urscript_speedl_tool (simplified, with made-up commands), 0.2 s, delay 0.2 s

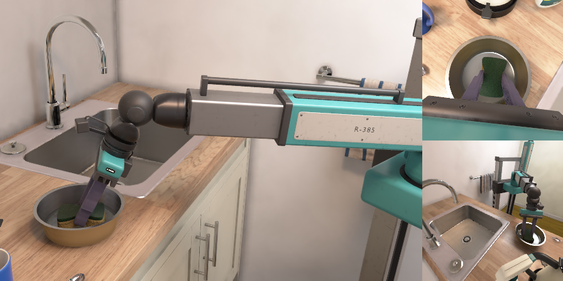R -251 586 891, -44 89 -7, -14 0 99, 45. Camera 787, 2 41 91, 100 -5 0

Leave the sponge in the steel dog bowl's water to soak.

speedl(in_tool([0.006, -0.048, 0.000, 0.00, 0.00, 0.00]), a=5)
rq_move(168)
